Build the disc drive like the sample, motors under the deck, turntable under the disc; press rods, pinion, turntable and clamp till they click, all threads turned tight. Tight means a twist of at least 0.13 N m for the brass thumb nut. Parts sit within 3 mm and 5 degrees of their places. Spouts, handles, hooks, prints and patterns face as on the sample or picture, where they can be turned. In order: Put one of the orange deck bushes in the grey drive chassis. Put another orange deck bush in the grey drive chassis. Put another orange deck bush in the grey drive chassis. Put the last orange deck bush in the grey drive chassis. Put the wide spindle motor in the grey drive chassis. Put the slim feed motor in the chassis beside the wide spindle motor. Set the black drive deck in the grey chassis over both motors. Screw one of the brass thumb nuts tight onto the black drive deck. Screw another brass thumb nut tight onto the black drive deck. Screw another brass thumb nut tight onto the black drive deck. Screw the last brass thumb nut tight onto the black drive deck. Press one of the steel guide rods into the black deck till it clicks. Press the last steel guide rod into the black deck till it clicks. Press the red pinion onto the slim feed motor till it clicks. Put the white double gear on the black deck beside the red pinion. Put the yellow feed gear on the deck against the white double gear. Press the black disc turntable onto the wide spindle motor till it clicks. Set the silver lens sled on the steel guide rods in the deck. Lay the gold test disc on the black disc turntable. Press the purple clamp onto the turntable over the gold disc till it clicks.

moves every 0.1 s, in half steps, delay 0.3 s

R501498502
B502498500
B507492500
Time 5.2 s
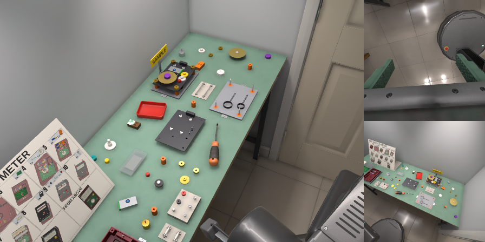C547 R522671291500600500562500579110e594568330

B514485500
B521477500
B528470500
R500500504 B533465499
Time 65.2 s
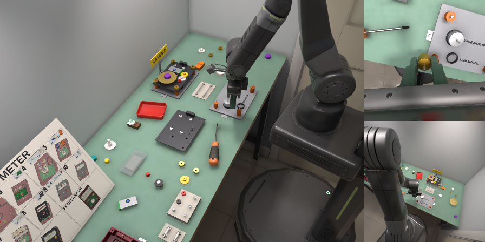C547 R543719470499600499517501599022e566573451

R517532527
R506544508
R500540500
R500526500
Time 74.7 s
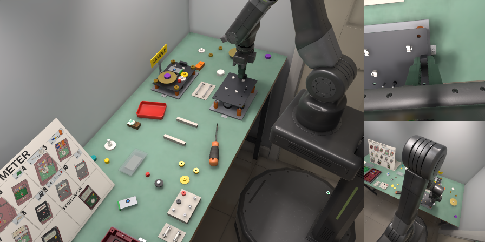C547 R554723511500600500549500587011e568579478

hold
R499500498
hold
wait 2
R502506499
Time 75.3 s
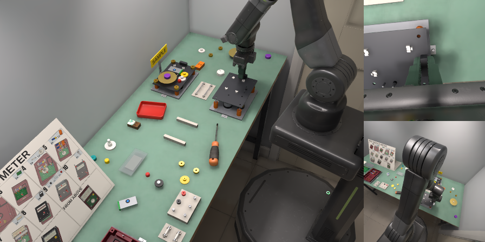C547 R554723511500600500549500587011e567579478

R501512497
R501514497
R502512499
R502512499
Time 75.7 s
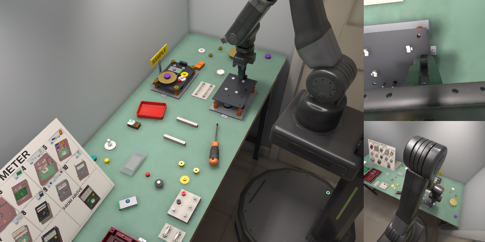C547 R554724511500600500549500587011e566580479

R500514500
R501516497
R501514497
hold
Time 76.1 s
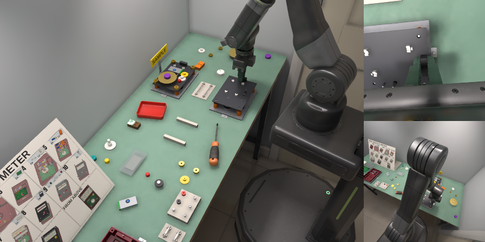C547 R554728511500600500549500587011e564582481

R502502499
R502500499
hold
R501500497500500500510
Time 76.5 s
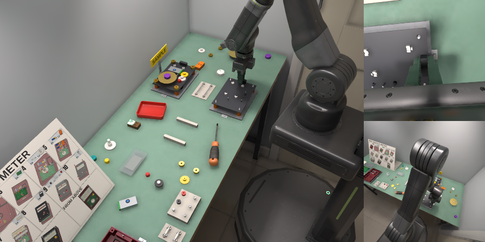C547 R554730511500600500549500587011e562583483

R501500497500500500508
hold
hold
hold
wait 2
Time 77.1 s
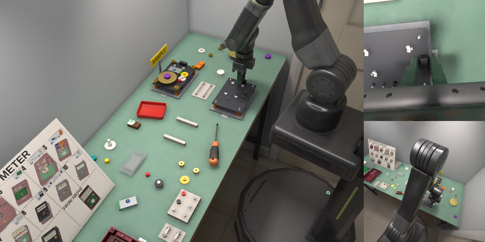C547 R554730510500600500549500587021e562583483

hold
R502486499
R501474502
R497468508
R490470520
R478478548
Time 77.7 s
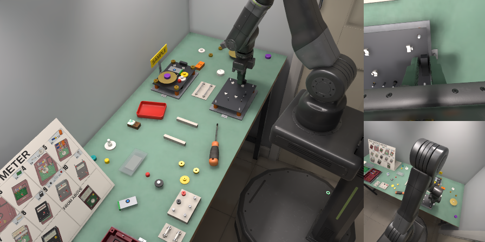C547 R554728511500600500549500587019e564581481

R468486573500498500514
R458494590
R456496598
R455498601
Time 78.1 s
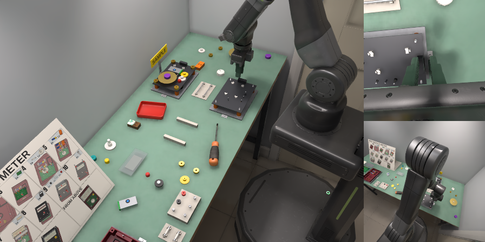C547 R550722518500600500548500588019e567581483

R455498601
R455500601501498502500
R454504599
R456510594
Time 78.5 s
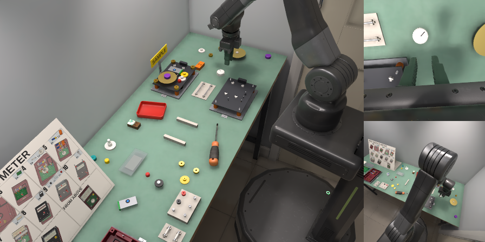C547 R540722540500600499548500588033e563589494

R461518587502498499500
R472526566
R480532542
R491530522
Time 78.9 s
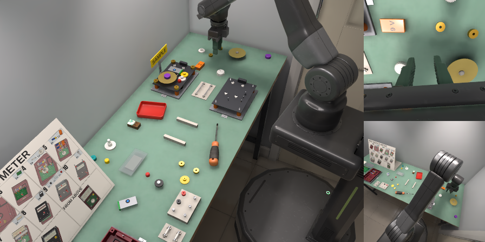C547 R530724562500600499547501588033e558600505

R497522508
hold
hold
hold
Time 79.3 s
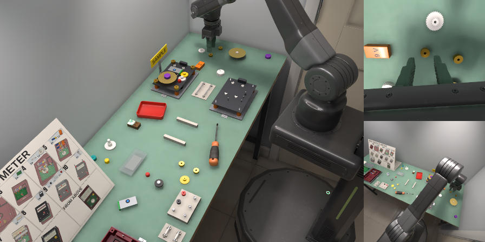C547 R527730571500600500546500589033e555608510

R499500498
hold
R501508497
R501516497
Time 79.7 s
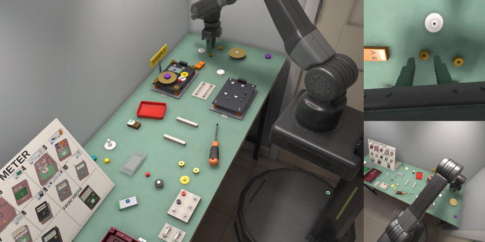C547 R526731571500600500546500589033e555608510

R499522498
R499524498
R501520497
R502512499
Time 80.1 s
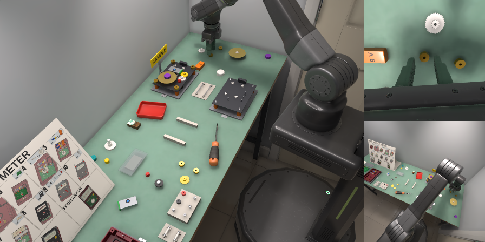C547 R526734571500600500546500589033e554610511

R502504499
hold
R501498497500500500467
hold
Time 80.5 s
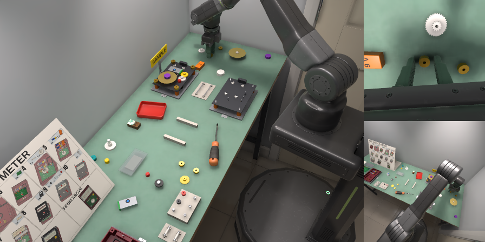C547 R526738571500600500546500589033e553612513

R499498498
hold
hold
hold
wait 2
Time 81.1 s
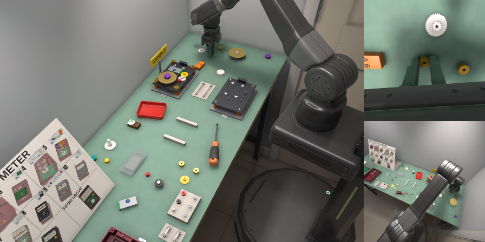C547 R526738571500600500546500589017e553612513

R501484497
R501468497500498500500
R503450492500486500500
R506442484500472500500
R509440472500450500500
R513446461500432500500
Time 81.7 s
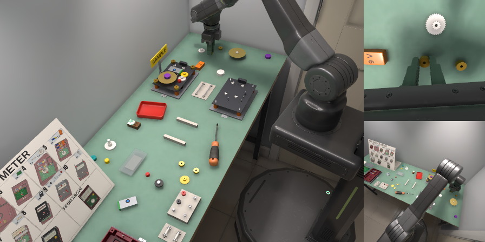C547 R526732570500600500542500591017e555608510

R516458450500418500500
R517470443500410500500
R518480439500406500500
R520486435500406500500
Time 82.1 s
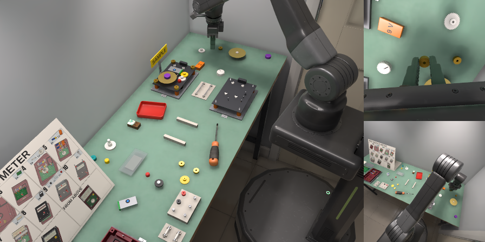C547 R529721562500600500495500600017e559597503

R520492435500406500500
R520496435500406500500
R520498435500406500500
R520498435500404500500
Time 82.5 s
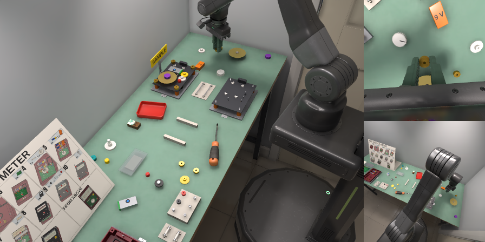C547 R533718549500600500431500572017e562589494

R520498435500404500500
R520500435500406500500
R522500434499410498500
R522502434499416498500
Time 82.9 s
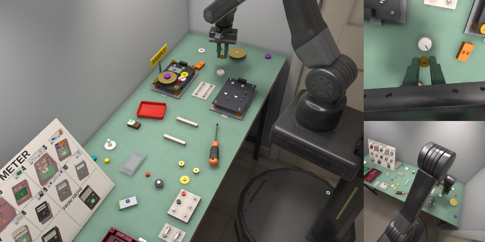C547 R537717535500600500400500508017e564584487

R519506438500432500500
R517508443498450501500
R514508460498472501500
R509510476500488500500
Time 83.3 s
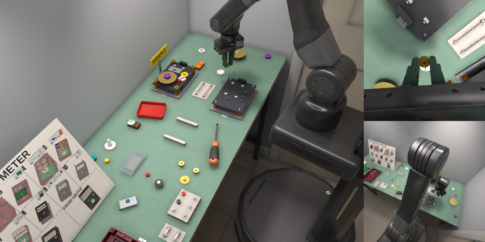C547 R542718521500600500414501449017e565580480

R504506489
R503502496
hold
hold
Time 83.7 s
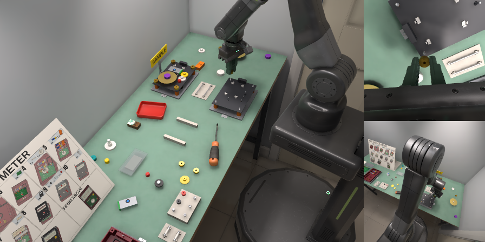C547 R543720515500600500422500437017e565580478

R502508499
R502518499
R501522497
R501522497
R502518499
